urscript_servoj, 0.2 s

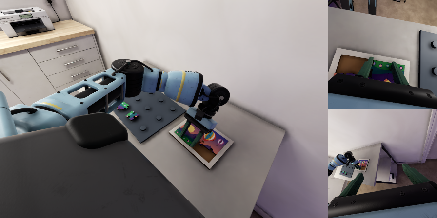R joints 43 65 42 131 106 -100 -148, 360 -377 356, 62 46 -63, 31 -89 -34, 110. L joints 106 31 -96 81 -74 102 -136, 455 198 28, -55 6 -84, 11 99 0, 51. Torso joints 414. Base. Head 44 45. Camera 168 57 503, 51 49 -71, 70 -72 0
servoj([0.7421, 1.1319, 0.7387, 2.2825, 1.8425, -1.7490, -2.5752]) # right
rq_move(0) # right
servoj([1.8431, 0.5431, -1.6686, 1.4091, -1.2914, 1.7819, -2.3658]) # left
rq_move(138) # left
set_torso([0.414])
set_base([0.000, 0.000, 0.0000])
set_head([0.7687, 0.7841])

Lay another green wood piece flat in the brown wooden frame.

servoj([1.8526, 0.5425, -1.6615, 1.4022, -1.2823, 1.7932, -2.3609]) # left
rq_move(214) # left
